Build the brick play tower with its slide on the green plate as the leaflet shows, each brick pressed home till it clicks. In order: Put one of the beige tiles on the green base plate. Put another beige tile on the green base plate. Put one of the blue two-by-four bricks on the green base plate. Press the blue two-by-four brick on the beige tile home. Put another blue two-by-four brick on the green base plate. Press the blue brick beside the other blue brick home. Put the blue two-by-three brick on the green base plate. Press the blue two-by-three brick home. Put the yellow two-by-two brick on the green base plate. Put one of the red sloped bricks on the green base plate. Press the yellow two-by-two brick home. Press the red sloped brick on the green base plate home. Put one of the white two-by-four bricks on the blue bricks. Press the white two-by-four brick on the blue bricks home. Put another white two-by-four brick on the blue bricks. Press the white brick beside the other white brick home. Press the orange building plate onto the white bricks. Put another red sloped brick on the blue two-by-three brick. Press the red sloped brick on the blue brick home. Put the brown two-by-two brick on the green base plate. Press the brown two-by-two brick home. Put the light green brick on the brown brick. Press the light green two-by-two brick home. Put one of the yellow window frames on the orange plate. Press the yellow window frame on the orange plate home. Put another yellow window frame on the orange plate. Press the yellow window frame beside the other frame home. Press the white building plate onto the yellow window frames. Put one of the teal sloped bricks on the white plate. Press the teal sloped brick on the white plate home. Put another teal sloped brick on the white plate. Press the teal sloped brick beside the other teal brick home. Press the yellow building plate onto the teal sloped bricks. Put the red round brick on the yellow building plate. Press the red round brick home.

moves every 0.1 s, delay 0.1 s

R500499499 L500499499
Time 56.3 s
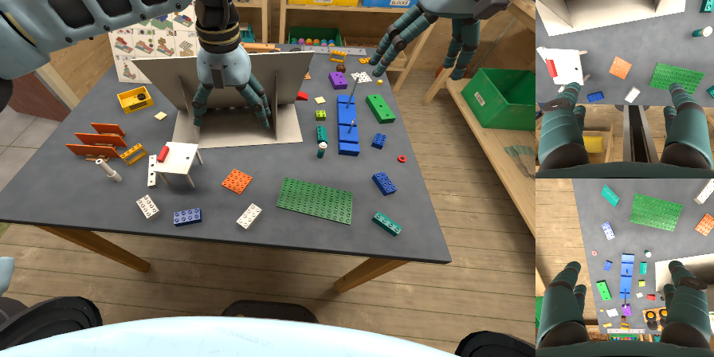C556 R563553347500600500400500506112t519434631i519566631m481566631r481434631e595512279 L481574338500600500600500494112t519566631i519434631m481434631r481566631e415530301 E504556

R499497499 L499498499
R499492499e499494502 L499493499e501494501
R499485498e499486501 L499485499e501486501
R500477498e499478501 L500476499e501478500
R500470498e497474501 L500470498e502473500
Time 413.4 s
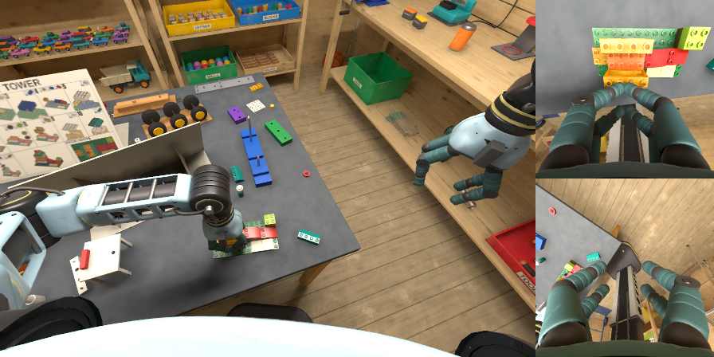C556 R577584307495600494581500441046t519469631i519531631m481531631r481469631e625544251 L475638296501600492599500516000t519505631i519493631m481494631r481506631e400584284 E504556

L499510500t500487493i500520490m500519490r500481490
L499510500t500478486i500532478m500532477r500468477
L500511500t500473482i500538471m500537470r500463470
L500512500t500474482i500537472
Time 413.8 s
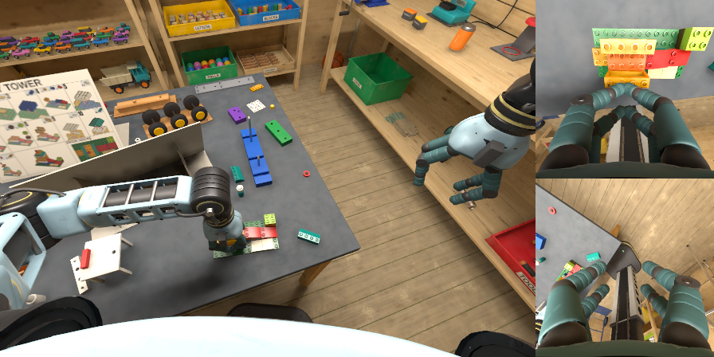C556 R577584307495600494581500441046t519469631i519531631m481531631r481469631e625544252 L475639297501600493599500516000t519504630i519494629m481495631r481505631e400585284 E504556

L501511501i500536473
L501510503498500499500m500536471
L501509504
Li500535474
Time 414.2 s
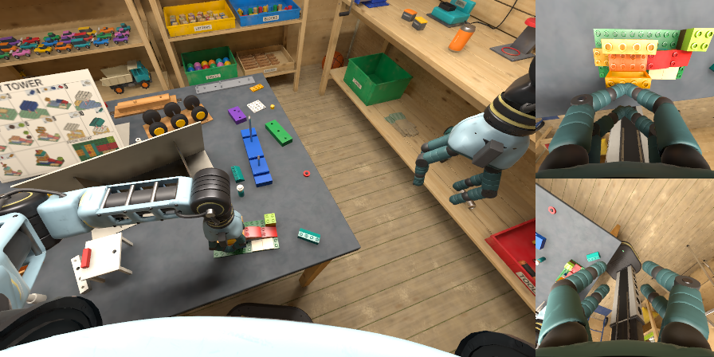C556 R577584307495600494581500441046t519469631i519531631m481531631r481469631e625544252 L475639297501600494599500517000t519504630i519495628m481495630r481505630e400585285 E504556

L500508501
L500508498
L501508496
L501508494
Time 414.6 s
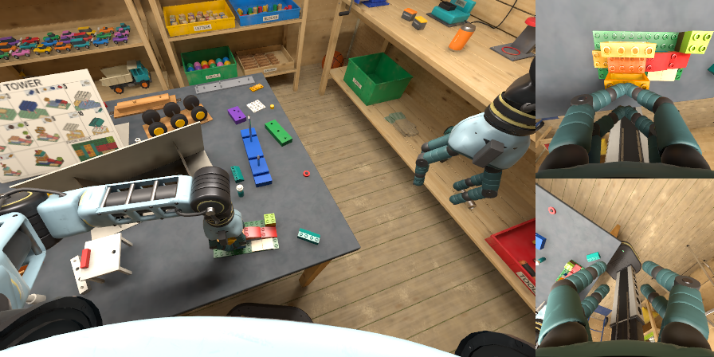C556 R577584307495600494581500441046t519469631i519531631m481531631r481469631e625544252 L475639297501600494599500517000t519504630i519495628m481495630r481505630e400585284 E504556

L501508493
hold
L501506495
L501503497
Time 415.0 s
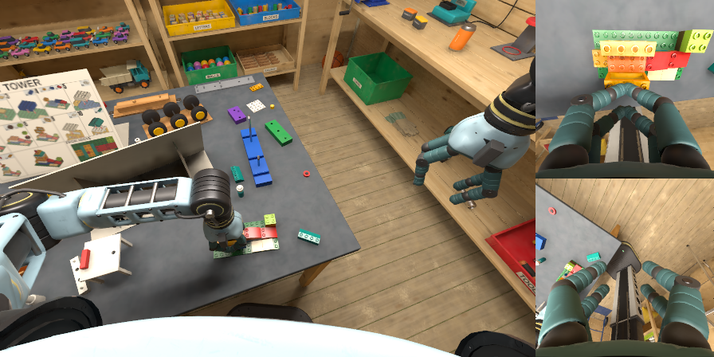C556 R577584307495600493581500441046t519469631i519531631m481531631r481469631e625544251 L475639296501600494599500517000t519504630i519495628m481495630r481505630e400585283 E504556

L501498498
L500493499
L500486499t500478486i500531478m500532476r500468476
L499480500t500497495i500512492m500511491r500489491
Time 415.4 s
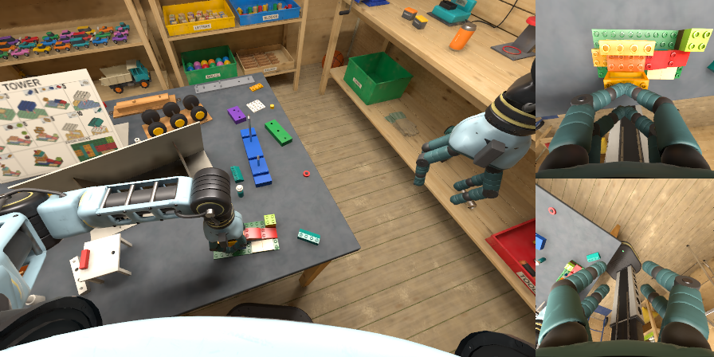C556 R577584307495600494581500441046t519469631i519531631m481531631r481469631e625544250 L475638295501600493599500516000t519504630i519494630m481495630r481505630e399584284 E504556

L499479500t500518501i500485501m500484500r500516500
L499481499t500521501i500474502m500474501r500526501
L499486499t500523502
hold
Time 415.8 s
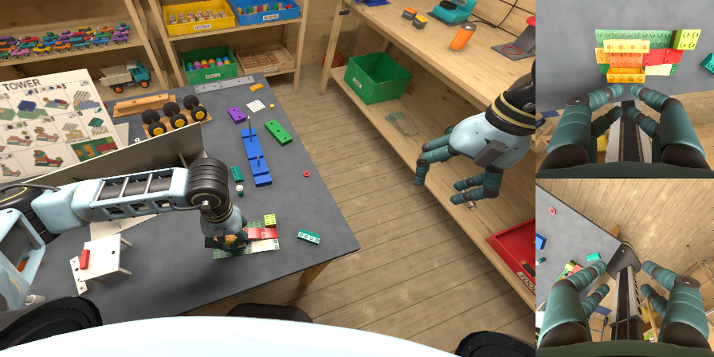C556 R577584307495600494581500441046t519469631i519531631m481531631r481469631e625544250 L475631296502600492599500517024t519521631i519480631m481480631r481520631e399582285 E504556

Li500493500
L500499499
hold
hold
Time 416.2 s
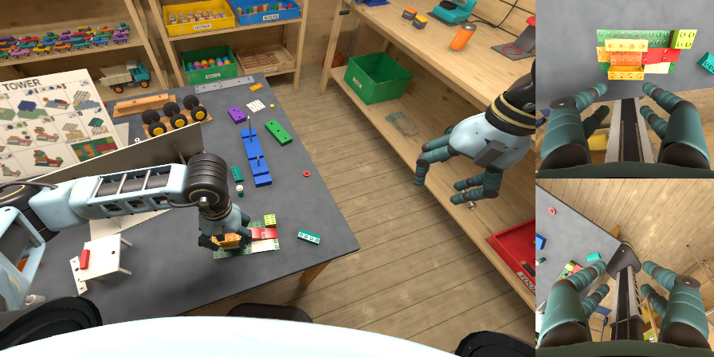C556 R577584307495600494581500441046t519469631i519531631m481531631r481469631e625544250 L475630296502600492599500516045t519531631i519469631m481469631r481531631e400582285 E504556

L499500499m500499500
Lt500505501i500495501m500494501r500506501
Lt500517502i500483502m500483502r500517502
Lt500526501i500472501m500472501r500528501
Lt500526499i500470499m500470499r500530499
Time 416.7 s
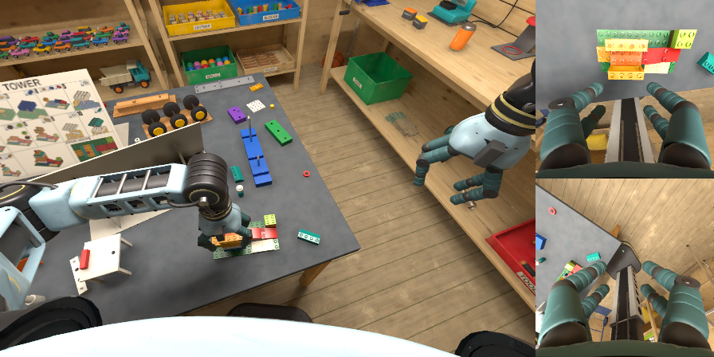C556 R577584307495600494581500441046t519469631i519531631m481531631r481469631e625544250 L475630296502600492599500516074t519546633i519456633m481455633r481545633e399582285 E504556

Lt500520498
Lt500511498
hold
hold
